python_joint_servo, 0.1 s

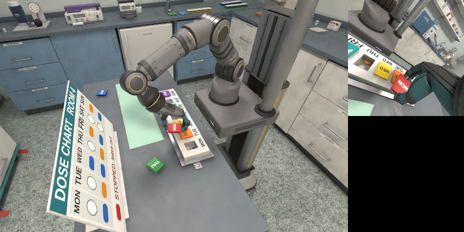R joints -30 33 -10 77 30 101 -142, 387 214 80, -2 1 -100, -94 34 2, 41, tips 13 12 105, 18 65 105, 3 65 105. Torso joints 496. Base. Camera 523 641 536, -22 -71 -67, -95 32 -2
arm.servo_j([-0.531, 0.575, -0.178, 1.345, 0.517, 1.755, -2.485])
arm.gripper.move(0.041)
arm.move_thumb(0.013, 0.012, 0.105)
arm.move_index(0.018, 0.065, 0.105)
arm.move_middle(0.003, 0.065, 0.105)
torso.move(0.496)
base.move(0.000, 0.000, 0.000)

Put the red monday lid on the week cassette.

arm.servo_j([-0.611, 0.612, -0.115, 1.288, 0.453, 1.793, -2.533])
arm.gripper.move(0.026)
arm.move_thumb(0.014, 0.032, 0.101)
arm.move_index(0.017, 0.050, 0.102)
arm.move_middle(0.003, 0.057, 0.103)
